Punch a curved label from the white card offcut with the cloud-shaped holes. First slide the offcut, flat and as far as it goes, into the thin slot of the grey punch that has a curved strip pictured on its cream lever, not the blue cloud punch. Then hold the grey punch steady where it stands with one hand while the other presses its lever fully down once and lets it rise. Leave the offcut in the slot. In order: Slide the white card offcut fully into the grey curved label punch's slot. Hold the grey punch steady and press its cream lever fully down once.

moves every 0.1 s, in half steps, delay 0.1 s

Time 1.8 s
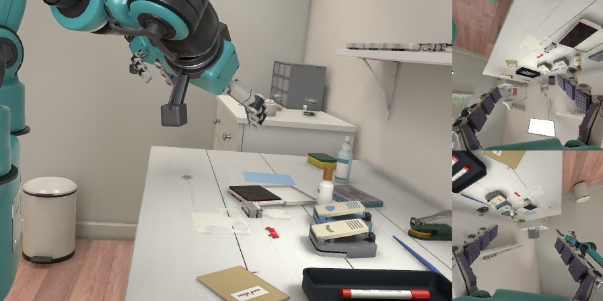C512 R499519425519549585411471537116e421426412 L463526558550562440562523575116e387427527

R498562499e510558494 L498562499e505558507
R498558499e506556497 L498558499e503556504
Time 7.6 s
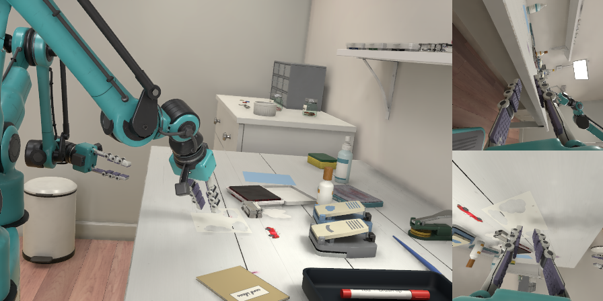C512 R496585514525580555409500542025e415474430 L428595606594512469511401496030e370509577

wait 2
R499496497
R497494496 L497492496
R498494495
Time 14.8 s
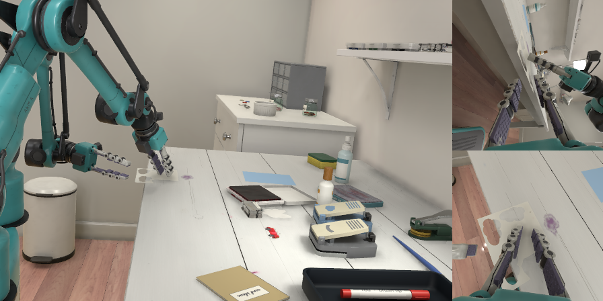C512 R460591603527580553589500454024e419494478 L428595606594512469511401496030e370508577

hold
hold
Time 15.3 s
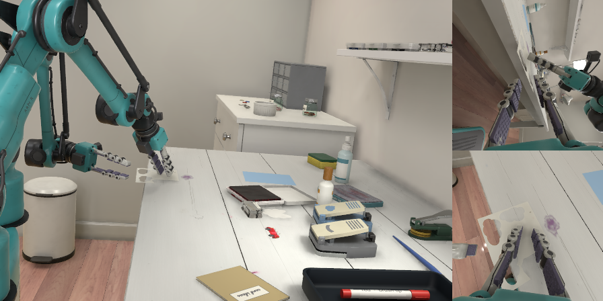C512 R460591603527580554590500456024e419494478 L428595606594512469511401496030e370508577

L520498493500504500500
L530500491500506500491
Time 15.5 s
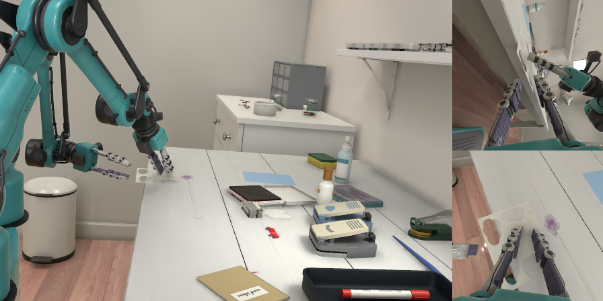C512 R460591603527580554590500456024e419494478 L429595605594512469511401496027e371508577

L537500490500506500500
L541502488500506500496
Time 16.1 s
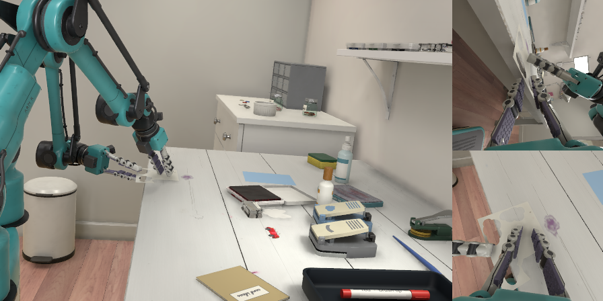C512 R460591603527580554590500456024e419494478 L438596603592512463511401496017e377509578

L512498495500502500500
hold
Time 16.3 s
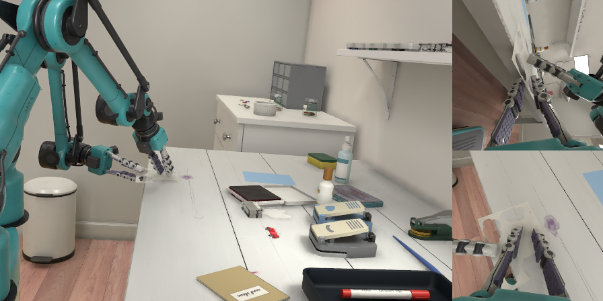C512 R460591603527580554590500456024e419494478 L440596603592512463511401496017e378509578

hold
L499496497500500500483
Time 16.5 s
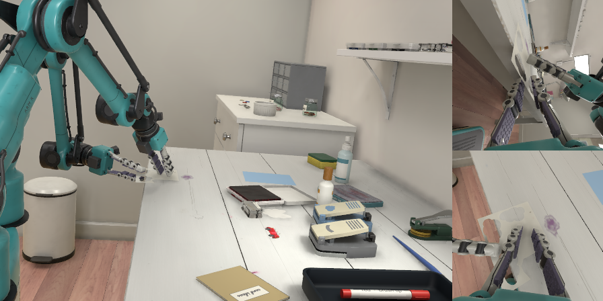C512 R460591603527580554590500456024e419494478 L440596603592512462511401496017e379510578

hold
hold
hold
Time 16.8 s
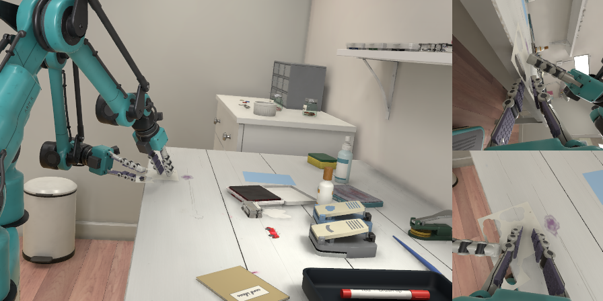C512 R460591603527580554590500456024e419494478 L440596603592512462511401496014e379509578

hold
hold
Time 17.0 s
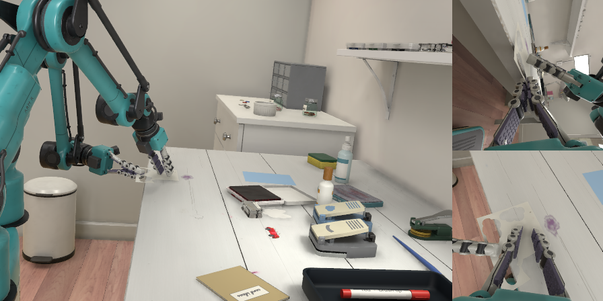C512 R460591603527580554590500456024e419494478 L440596603592512462511401496001e379509578

R499492502
R501480498
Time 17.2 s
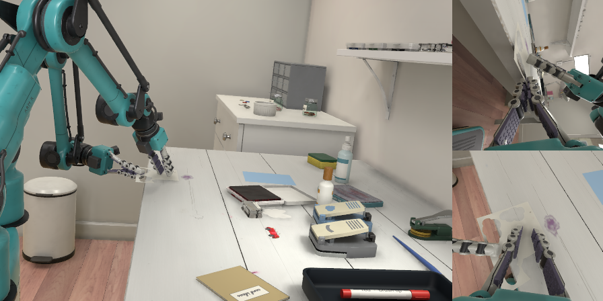C512 R460591603527580554590500456024e419494478 L440596603592512462511401496001e379509578

R511458483
R528440461500498500500
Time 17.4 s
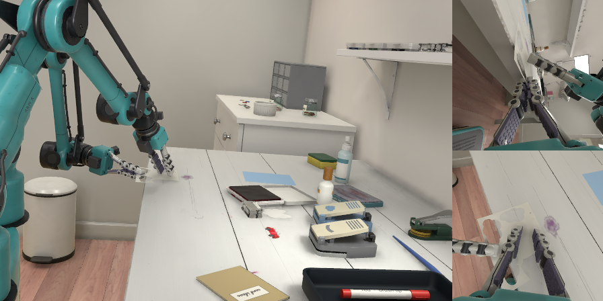C512 R460591604527580554590500456024e419494478 L440596603592512462511401496001e379509578

R550440432 L499488497
R570450413502496501500 L500478496
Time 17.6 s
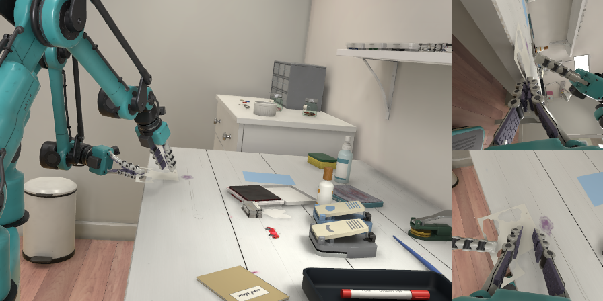C512 R461587602526580554590500456024e419492475 L440596603592512462511401496001e379509578

R580462398502494501500 L508458489
R586466392503494499500 L518442475
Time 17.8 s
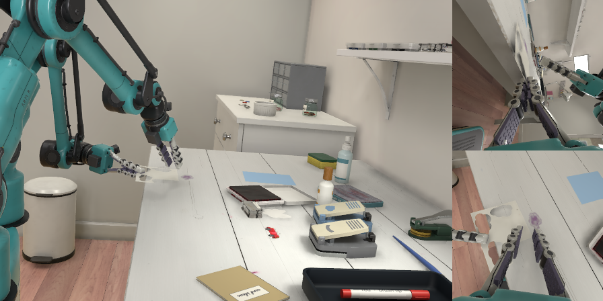C512 R466582596526580554590500457024e420489470 L440595603592512462511401496001e379509577

R585468389501494498500 L535436451501502503500
R585468389501494498500 L555440427
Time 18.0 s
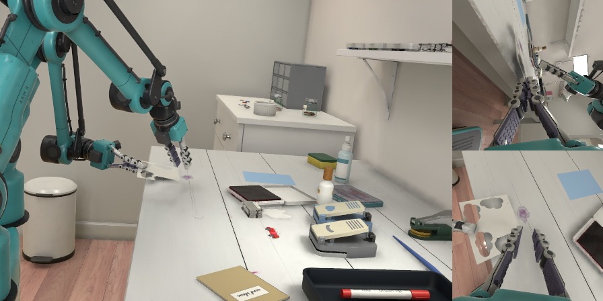C512 R475579585524579556591501459024e421485464 L442590601592512462512401496001e379505574

R586470392 L569448410498502504500
R586470390500494500500 L575452402498502504500
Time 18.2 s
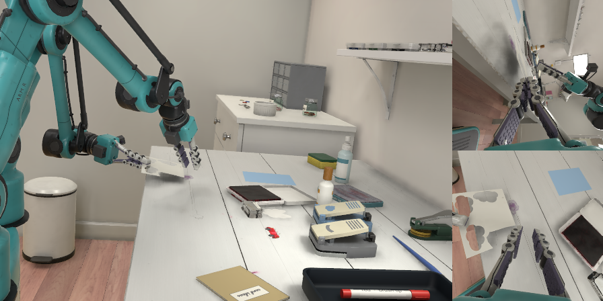C512 R480577578524579556592501460024e422483458 L445586597591513461513401495001e381500569

R586472392 L576452400498502504500
R586474390501494498497 L576454400498502504500
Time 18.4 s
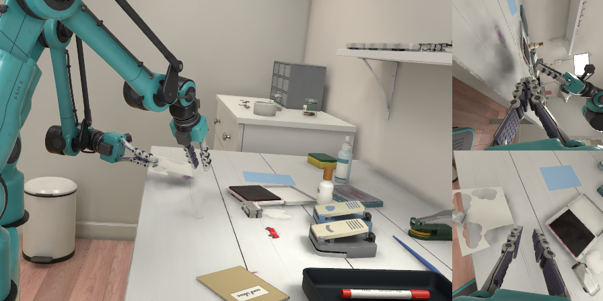C512 R490575568523579557593501462024e423481453 L453582587591515461514401496001e385495564

R586476390501494498500 L575456398498502504500
R586478390501494498500 L575460398498502504500
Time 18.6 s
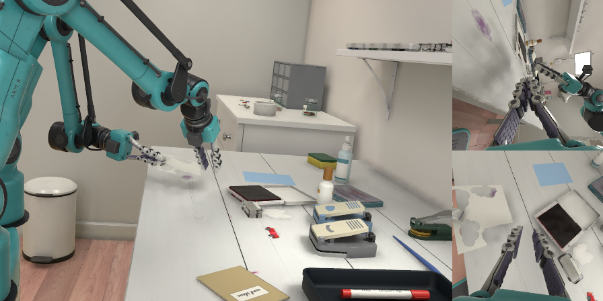C512 R497573559522579557593501464024e424479449 L460578580590516460515401496001e388491558

R586480390501496498497 L575466395498502504500
R586482390501496498497 L576472393497502505500
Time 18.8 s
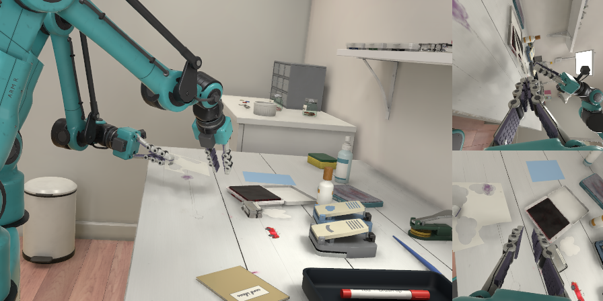C512 R504571550521579558594501465020e425479445 L466575571590516459517401497001e390487552

R586484387501496498500 L575476390497502505500
R587486388501494498500 L573480389497502505500
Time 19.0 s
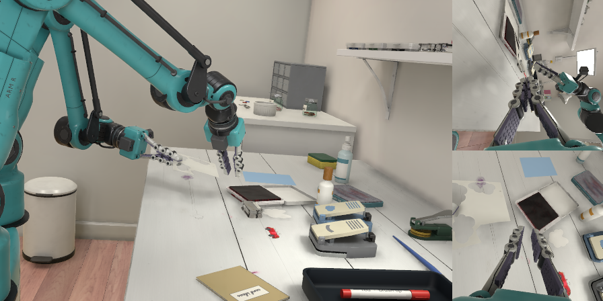C512 R511570542520578559594500466018e425478442 L472573563589518459518402497001e392484546

R587488388500494500500 L571486388498502504500
R586490390500494500495 L571490388498502504500
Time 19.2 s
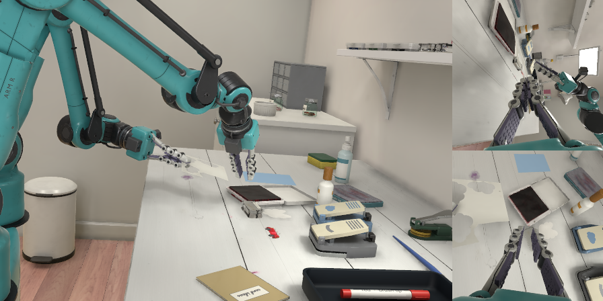C512 R517569535520578559595500468018e427478439 L477572556589518458519402498001e394482540

R586492390500494500500 L570494386498502504500
R587494388501494498500 L570498386497502505500
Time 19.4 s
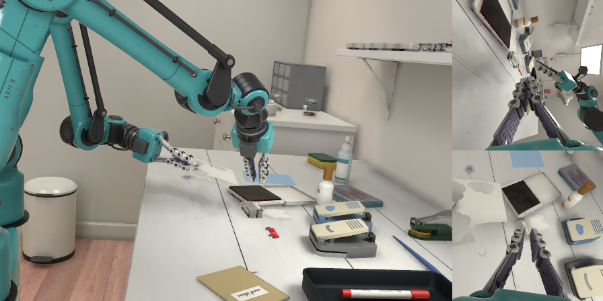C512 R526569524518578560595501470013e429478438 L485572545588519457521402498001e396481535

R587494388 L569502385497502505500
R587494388501496498496 L569504385497502505500
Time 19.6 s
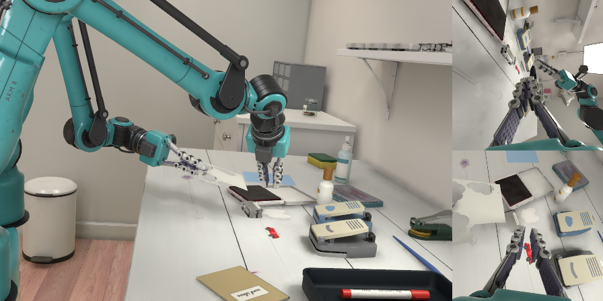C512 R533568515517578560596501472013e432479436 L491572536588521457522403499001e398480531

R586494390501496498500 L568506387497504505500
R586494390501494498500 L566508386497504505500
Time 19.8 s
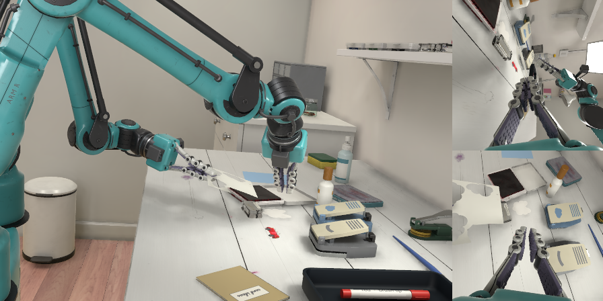C512 R538568508517578561596500472008e436480435 L495572529587521456523403500001e401480527

R586494390502494501500 L566508386497504505500
R587494388500494500500 L569508385
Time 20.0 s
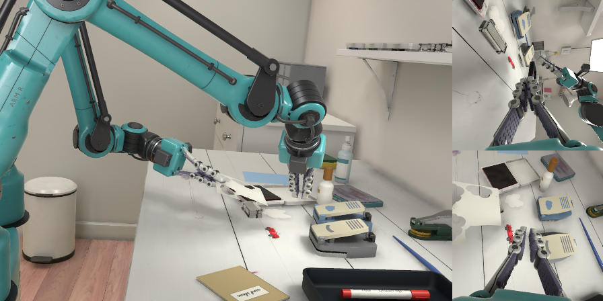C512 R547568498516577561597500475008e440482433 L502573518586523455525403500001e403480524

R587494388500494500500 L569508385497502505500
R586494390501494498492 L567510388497502505500
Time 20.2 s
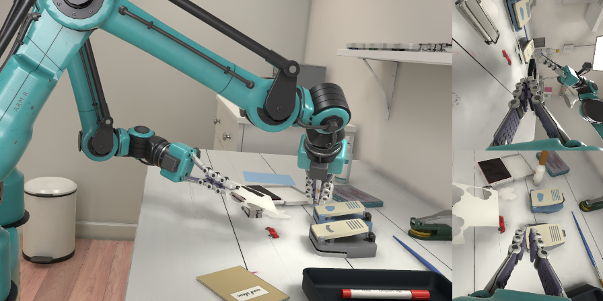C512 R555568489514577562597501476008e446484431 L508574509586523454526404500001e406480521

R585494393 L563518404
R579494399501496498500 L559528427498502504500
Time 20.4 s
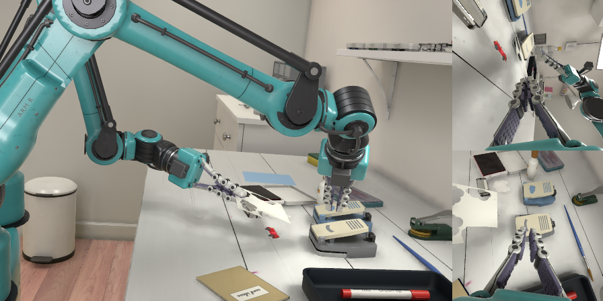C512 R562567480513577562598501478008e451487429 L513575500585524454528404501001e409481517

R564496419501496498500 L550536457
R545496442 L540538481
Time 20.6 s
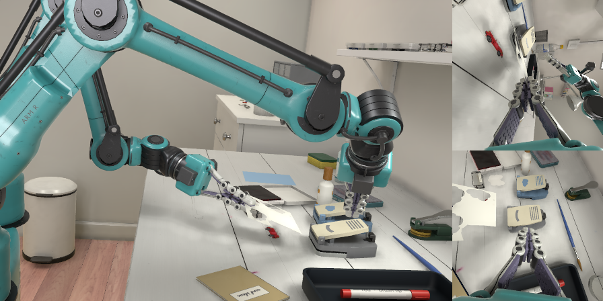C512 R569567471513577563598501479000e456490426 L518578494585525453529404501001e413483515

R523496469 L525530495
L515520501
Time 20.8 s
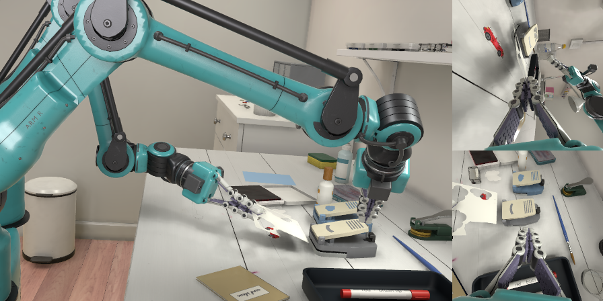C512 R573567467512576563598501480000e460493424 L522581492585525453529404501001e418485514

L506510501
hold
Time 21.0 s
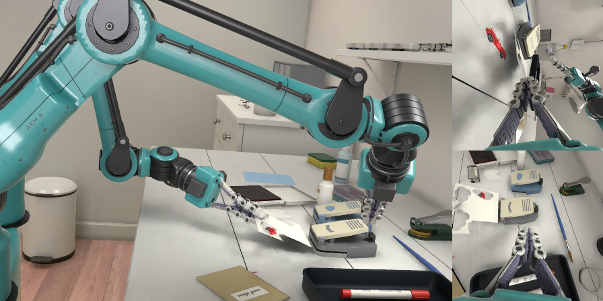C512 R574567466512576563598500480000e461494424 L523583493585525453529404502001e422487515

hold
hold
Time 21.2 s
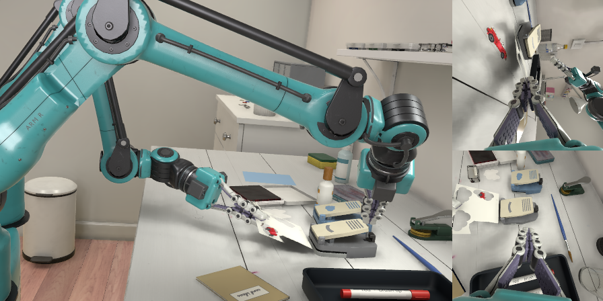C512 R574567466513576563598500480000e461494424 L523583492584525453529404501001e422488515

R497496501
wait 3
R496496503 L498498504
R495496504
hold
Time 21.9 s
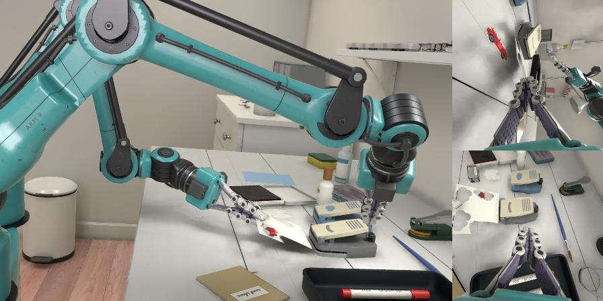C512 R574567466513576563598500480000e461494424 L523583493584525453529404501001e423488515

L496496503
hold
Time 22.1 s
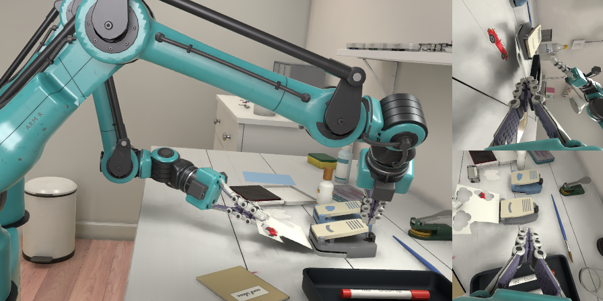C512 R573567466513576563598500480000e461494424 L523583493584525453529404501001e423488515

hold
L499498502
L502498501
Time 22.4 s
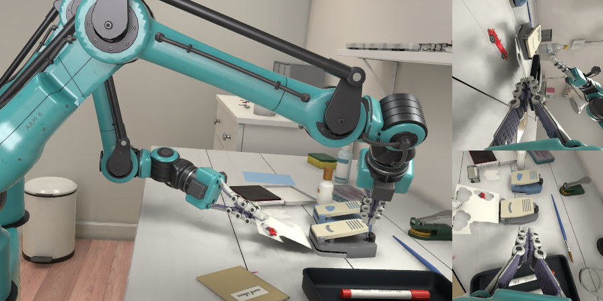C512 R573567466513576563598500480000e461494424 L523583493584525453529404501001e423488515

L506498501
L511498501
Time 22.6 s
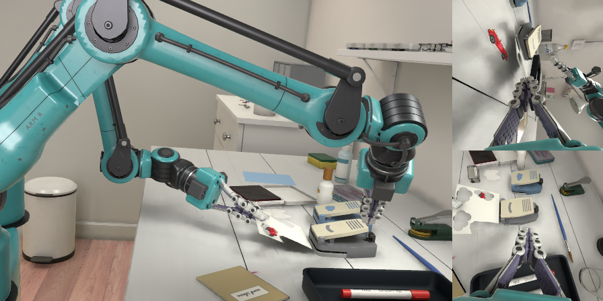C512 R573567466513576563598500480000e461494424 L523583493584525453529404501001e423488515

L513500500
L513502500
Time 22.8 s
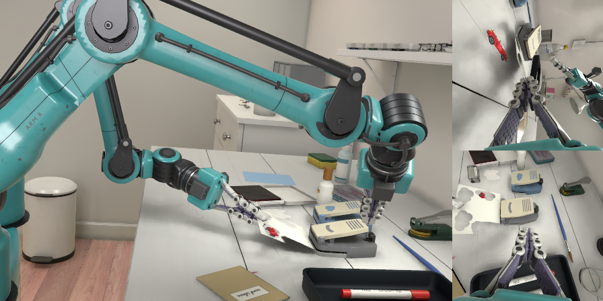C512 R573567466513576563598500480000e461494424 L524584493584525453529404501001e423488515

L513506500499500502500
L511510501498500504500
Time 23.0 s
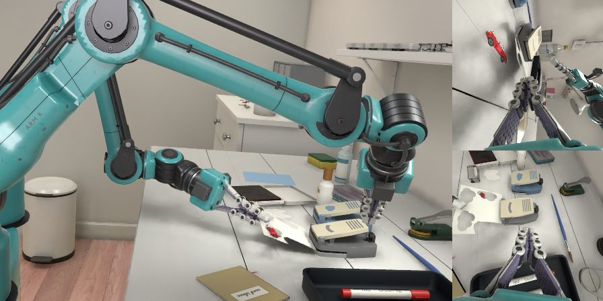C512 R573567466513576563598500480000e461494424 L526584493584525453529404501001e424489515

L508514502499500506500
L506518501499500506500
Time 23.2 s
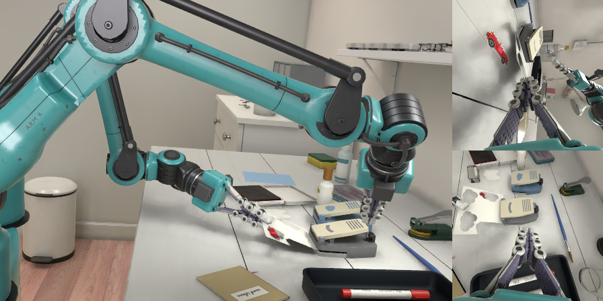C512 R573567466513576563598500480000e461494424 L527585493584526453530405502001e425490515

L504520500499500506500
L504520500499500506500
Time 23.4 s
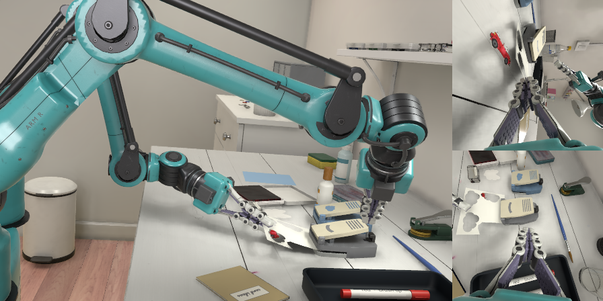C512 R573567466513576563598500480000e461494424 L528587493584527452532405502001e426490515

L508518502500500509500
L512516502500500509500
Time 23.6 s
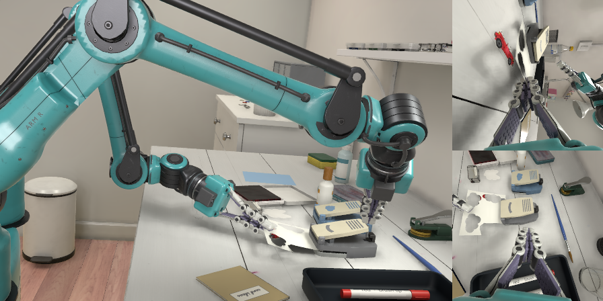C512 R573567466513576563598500480000e461494424 L528588493583528452533406502001e427491515

L517510502
L521506502500500504500
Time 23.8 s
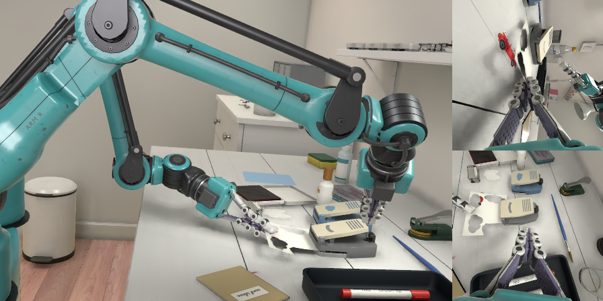C512 R573567466513576563598500480000e461494424 L529590493582531452536407502001e428492516

L524502502
L526500503
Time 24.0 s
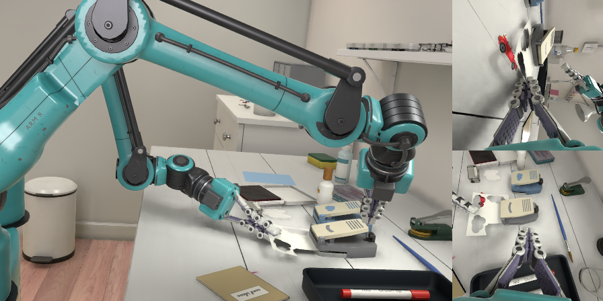C512 R573567466513576563598500480000e461494424 L531591493582531452537407502001e429493516

L526498503
L528498503
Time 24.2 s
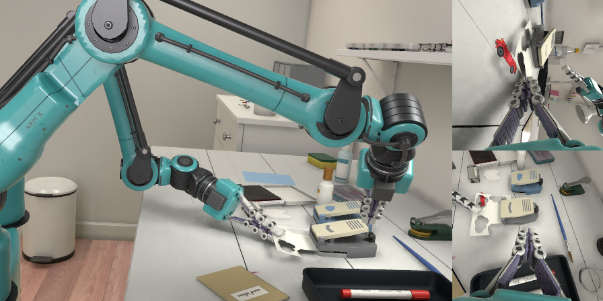C512 R573567466513576563598500480000e461494424 L534591493582532452537407502001e429493516

L526496503
L526496503
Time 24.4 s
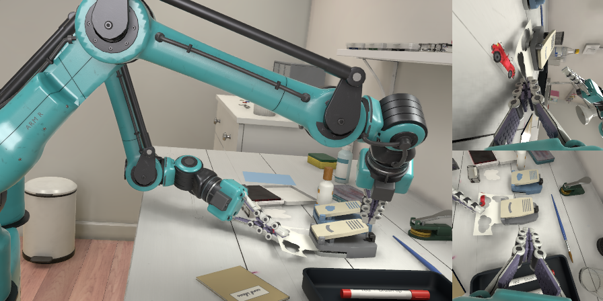C512 R573567466513576563598500480000e461494424 L535591494582532452537407502001e430494516

L520496501
L513498500
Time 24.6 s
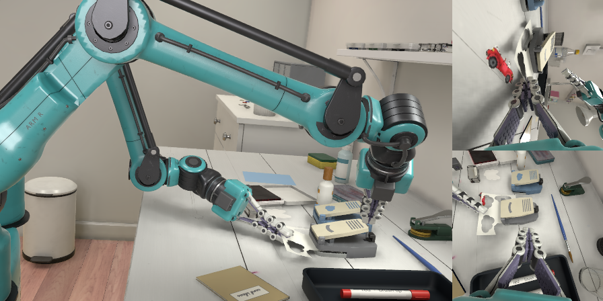C512 R573567466513576563598500480000e461494424 L538591494582532452537407502001e431494516

L506498501
hold
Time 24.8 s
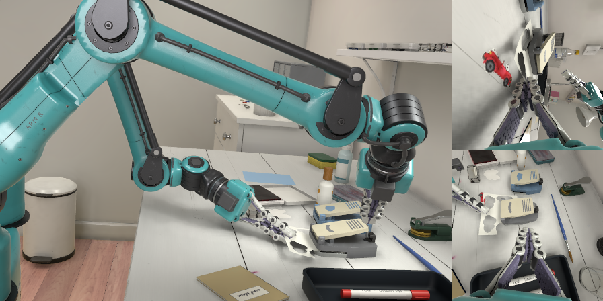C512 R573567466513576563598500480000e461494424 L539591494582532452537407502001e431495516

L499496502
L499496502
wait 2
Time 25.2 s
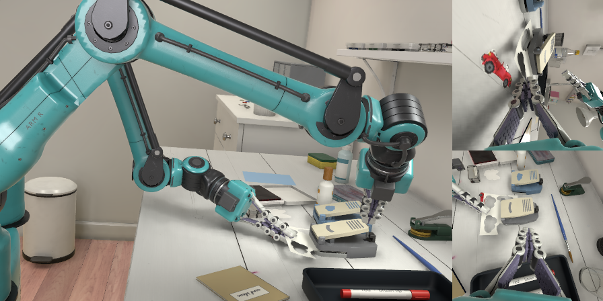C512 R573567466513576563598500480000e461494424 L540591494582532452537407502001e432495516

L499490502500500500512
L497486501
hold
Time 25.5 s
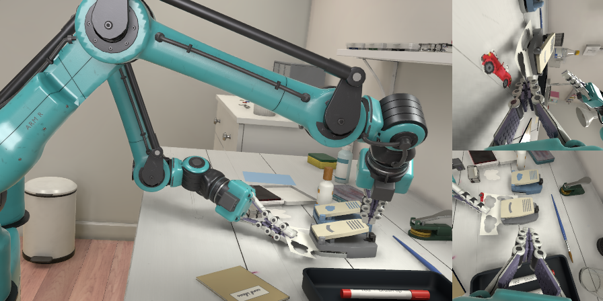C512 R573567466513576563598500480000e461494424 L540591494582532452537407502001e431495516

hold
hold
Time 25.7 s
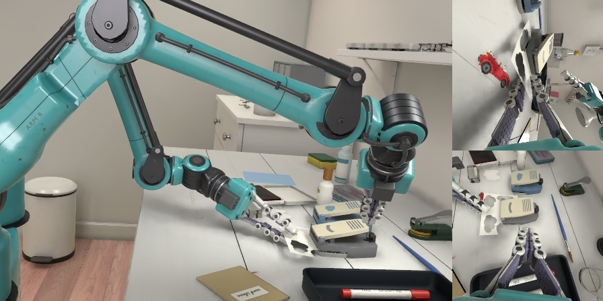C512 R573567466513576563598500480000e461494424 L540590494582532452537407502014e431494515

hold
L493496501
L488496501
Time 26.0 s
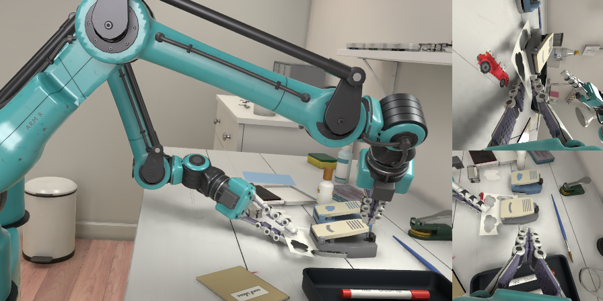C512 R573567466513576563598500480000e461494424 L540590494582532452538407502013e430494515

L475496500
L466496500
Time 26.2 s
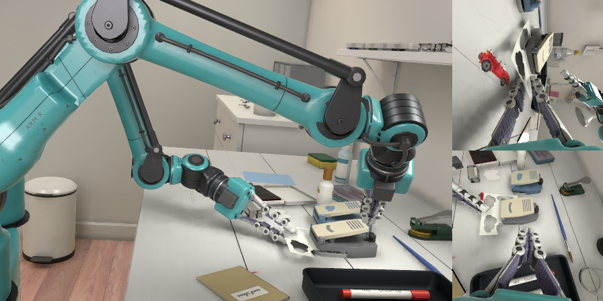C512 R573567466513576563598500480000e461494424 L539590494582532452537407502013e430494515

L455492499504502500500
L455486499509504500505
